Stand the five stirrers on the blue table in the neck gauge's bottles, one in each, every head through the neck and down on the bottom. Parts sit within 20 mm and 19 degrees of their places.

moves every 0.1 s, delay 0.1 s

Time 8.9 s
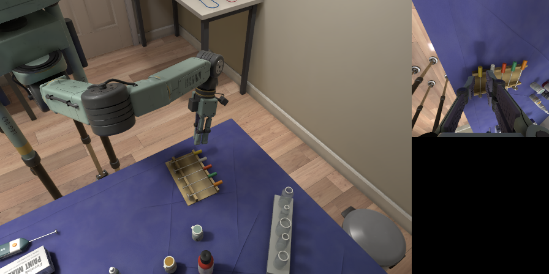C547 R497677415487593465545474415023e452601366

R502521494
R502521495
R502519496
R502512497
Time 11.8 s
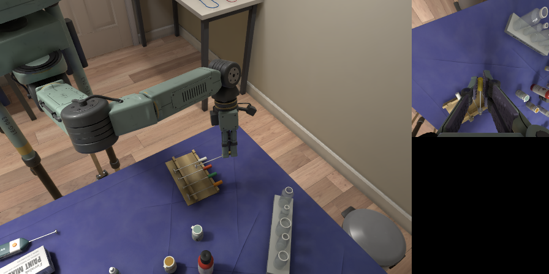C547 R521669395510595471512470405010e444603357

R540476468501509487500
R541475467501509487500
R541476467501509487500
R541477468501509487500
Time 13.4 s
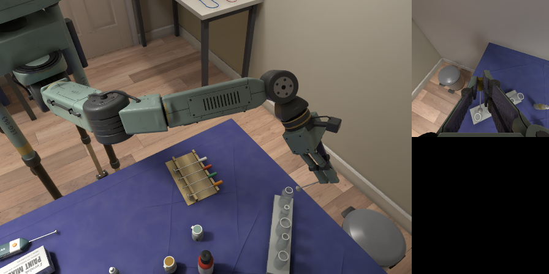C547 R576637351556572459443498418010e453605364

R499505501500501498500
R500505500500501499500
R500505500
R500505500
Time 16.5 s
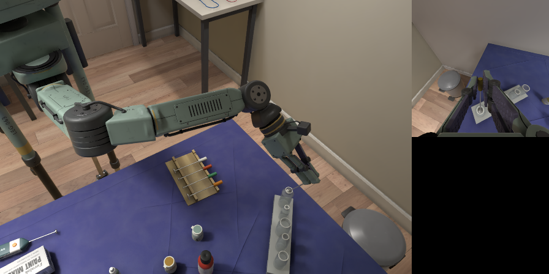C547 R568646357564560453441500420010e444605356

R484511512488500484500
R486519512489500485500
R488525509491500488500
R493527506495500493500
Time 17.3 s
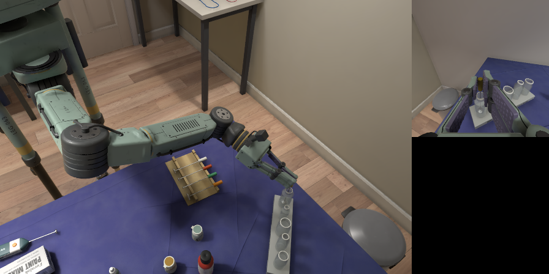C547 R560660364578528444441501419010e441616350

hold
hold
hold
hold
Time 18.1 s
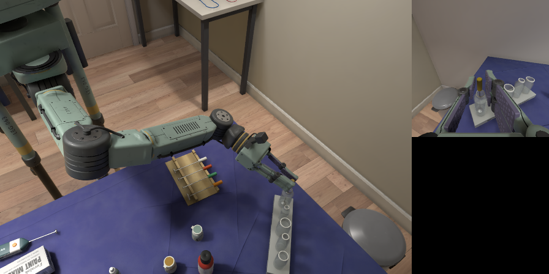C547 R560661364578529444441501419020e441617350

hold
hold
hold
hold
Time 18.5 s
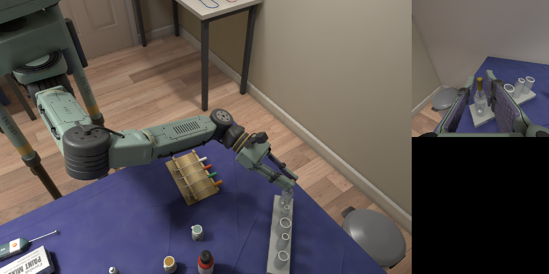C547 R560661364578529444441501419020e441617350

hold
hold
hold
hold
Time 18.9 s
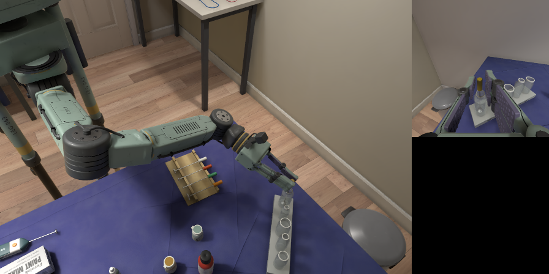C547 R560661364578529444441501419020e441617350

hold
hold
hold
R494494505500500502500
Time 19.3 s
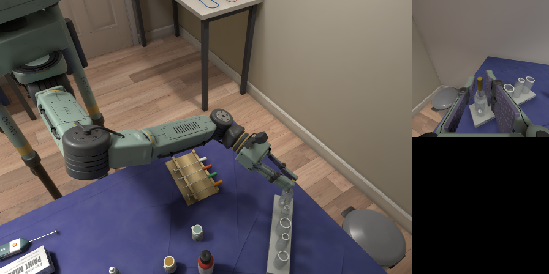C547 R560661364578529444441501419020e441617350

R488489510499498505500e494482500
R484489514499496511500e491474501
R482495516499494516500e490472502
R479500518498493519500
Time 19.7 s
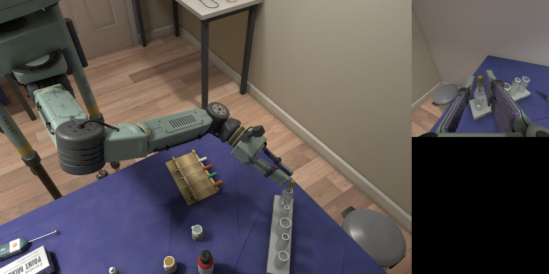C547 R556659366577532445443497418020e439611350

R476502520498492520500e491481501
R475503523498492520500e493493498
R474504524499493520500e495502496
R472505524498493520500e498504497
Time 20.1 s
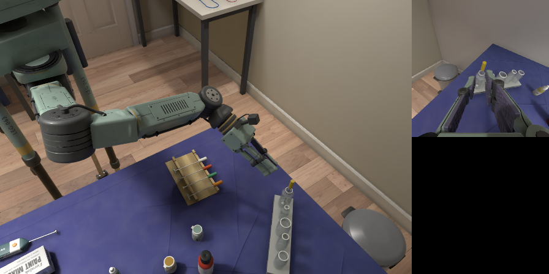C547 R548658374572550451454481413020e435603350

R470506526498493520500
R469507527498493520500e503504500
R469508528498493520500e506507501
R469509527499493520500
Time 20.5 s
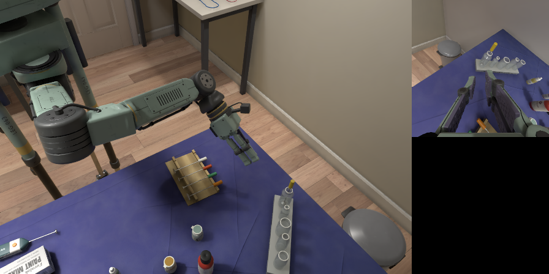C547 R534661385559568457473466410020e434604349

R469508527498493520500
R469508526498493520500
R470510526498493520500
R472510524499493520500
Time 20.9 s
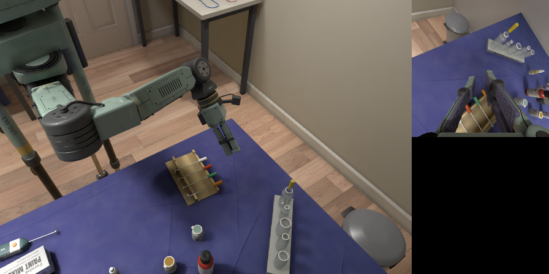C547 R521664396542581460492459409020e438603352

R474510523499493520500
R476509520498493519500
R478509519498493520500
R482508515498493520500
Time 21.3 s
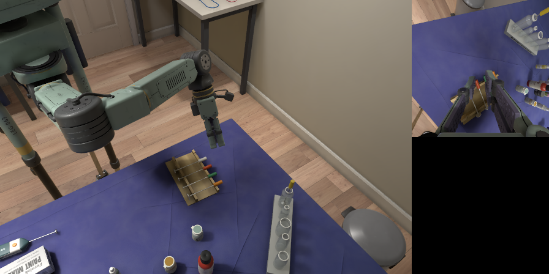C547 R510668405523589461514457411020e443602357

R484509512498493520500e516499515
R488508509498493518500e514499514
R491507506499494517500e513502512
R495506502499496513500
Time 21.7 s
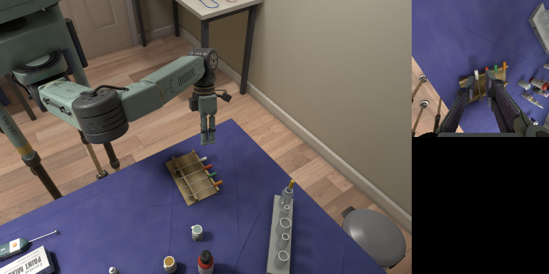C547 R503671410503591459534461414020e449602363

R497505499499497508500
R498504498500498504500
R498504498500499502500
R498505497500500502500
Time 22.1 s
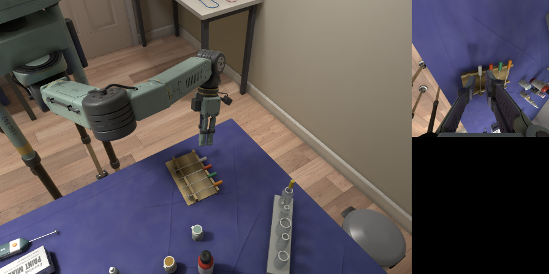C547 R502673411493591458543465417020e452603365

R498504497
R498503497
R499503498
hold
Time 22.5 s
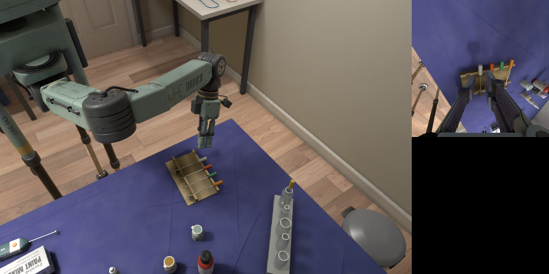C547 R501675410491590458544466417020e452604364

hold
hold
R500506498500499500500
R501512496
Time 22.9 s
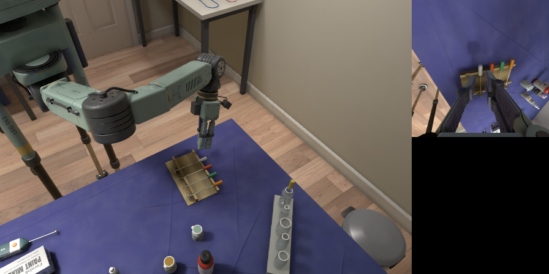C547 R501676409491590458544466417020e452604364

R503519493
R504523492
R504523493
R503519494
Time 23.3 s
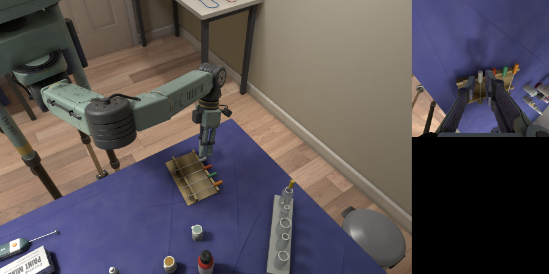C547 R502684407491590458544466417020e453608363

R502513496
R501507497
R501503499
hold
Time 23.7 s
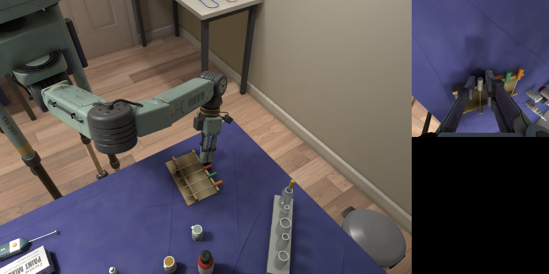C547 R503688405491590458544466417020e453611362

hold
R500500500500499500480
hold
hold
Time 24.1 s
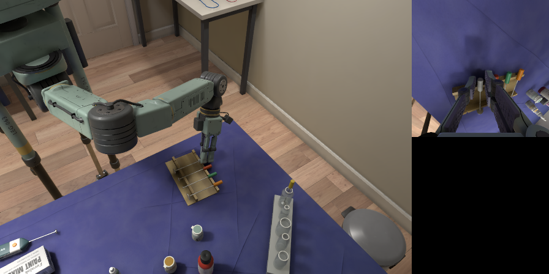C547 R503689405492590458545466417016e453611362

hold
hold
hold
hold
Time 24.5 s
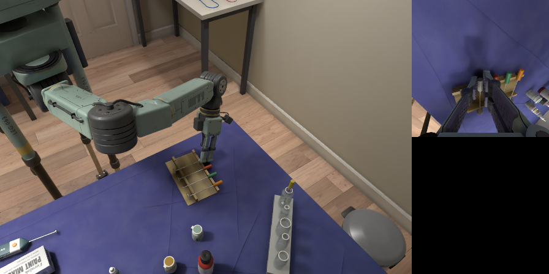C547 R503689405492590458545466417010e453611362

hold
hold
hold
R501491498500501499500
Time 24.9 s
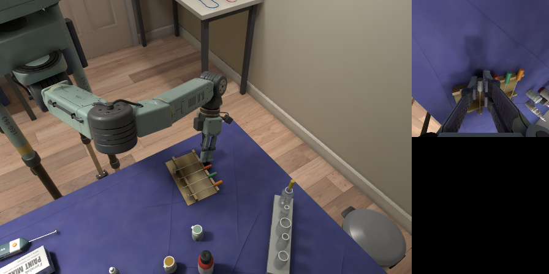C547 R503689405492590458545466417010e453611362

R504482493500503497500
R510477483500507492500
R517479473501511488500
R522480464502512486500
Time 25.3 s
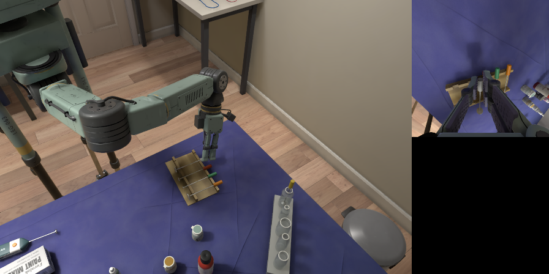C547 R506682400496591459537463415010e450607361

R525479459502512485500
R527479455501512485500
R528479455501511486500
R529479453501511487500
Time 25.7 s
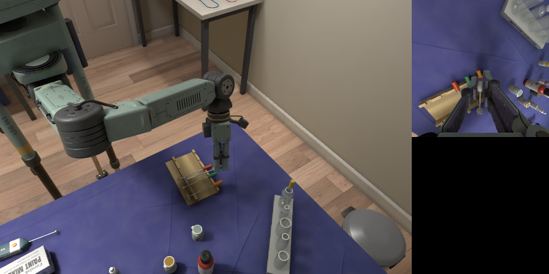C547 R516673384507592461513461409010e441604354

R528480454501510488500
R528480453501509488500
R528480452500509488500
R528480454500509488500
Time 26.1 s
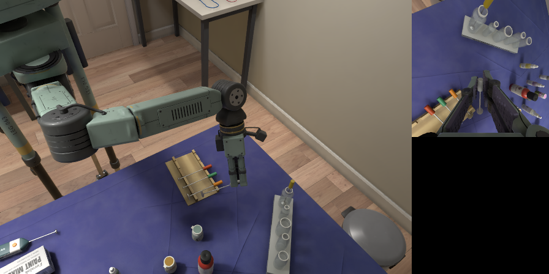C547 R528665365517591462494462408010e436603351

R529480453501509489500
R528481454501509489500
R529481453501510488500
R529481453500510488500
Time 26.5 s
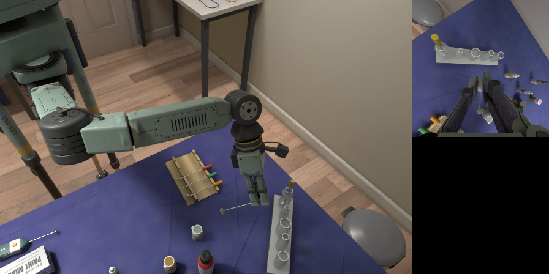C547 R539657345525588460476466409010e436604350

R529481453500510488500
R528482454501510487500
R529482453501511486500
R528483456501511485500
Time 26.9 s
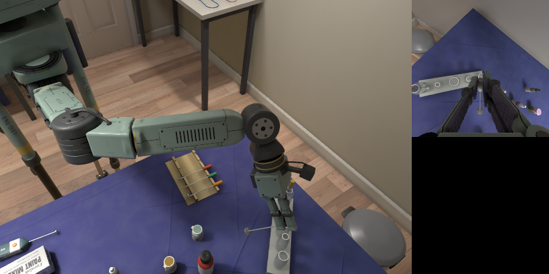C547 R551649326534584458457474413010e440606352

R526483459500512484500
R522485464500512484500
R518488471501512485500
R513493481501511486500
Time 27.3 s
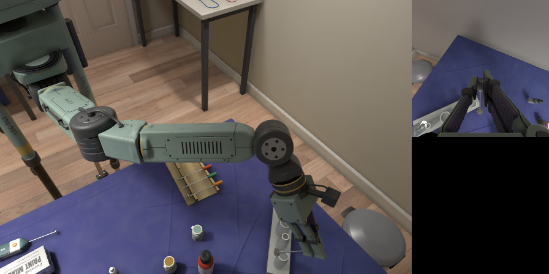C547 R561643309543577453439486422010e447609356

R508497489501510488500
R504500496500507491500
R502502499500504494500
R501504501500502497500
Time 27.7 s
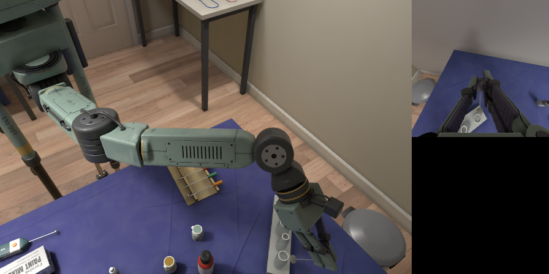C547 R564641305548571448428497430010e447611357

R500505501
R500505501500501499500
R499505500
R500505500
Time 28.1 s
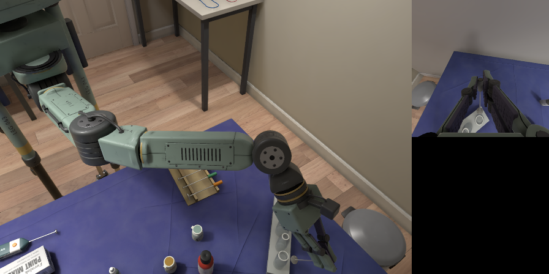C547 R564643305549569447427499432010e446612355

R500504500
hold
R500501500
hold
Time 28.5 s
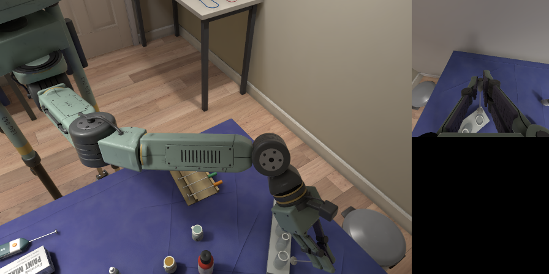C547 R564645305549569447427499432010e446612355

hold
R497500503501500500500
R494501506
R491502509
R490504511
R492505509
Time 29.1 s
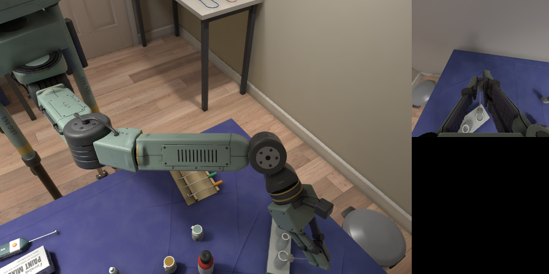C547 R562645307549570447427500432010e443611353

R495507505
R498509502
R500510501
R500508500
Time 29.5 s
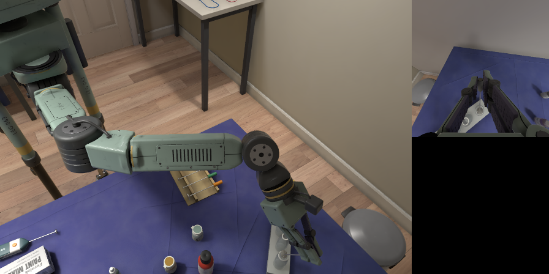C547 R559647310549570447427499432010e440611350

R500508500
R500506500
R500505500
hold
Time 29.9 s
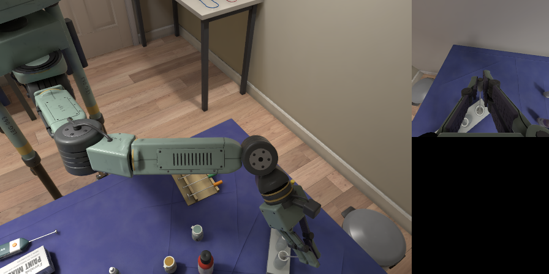C547 R559651310549570448427499432010e439613350

hold
hold
R497499503496500497500
R494498507492501493500
